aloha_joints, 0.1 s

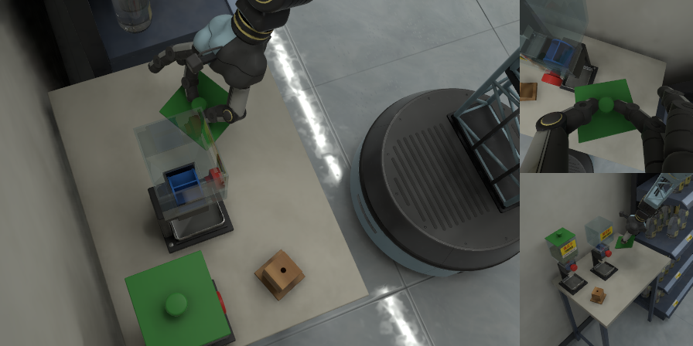R joints 0 37 -22 108 69 26 0, 792 -162 214, 45 7 -89, 24 -97 4, 21, tips 0 -24 175, 30 95 176, 0 20 177, -30 94 176. Torso joints 583. Camera 926 232 1075, -19 -27 -94, -92 39 8
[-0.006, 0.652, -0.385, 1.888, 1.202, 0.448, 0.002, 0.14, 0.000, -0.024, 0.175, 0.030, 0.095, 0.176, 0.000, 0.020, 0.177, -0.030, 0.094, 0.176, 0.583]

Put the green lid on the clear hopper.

[-0.150, 0.573, -0.493, 1.968, 1.099, 0.399, 0.214, 0.04, 0.000, -0.003, 0.166, 0.030, 0.095, 0.176, 0.000, -0.013, 0.161, -0.030, 0.094, 0.177, 0.583]
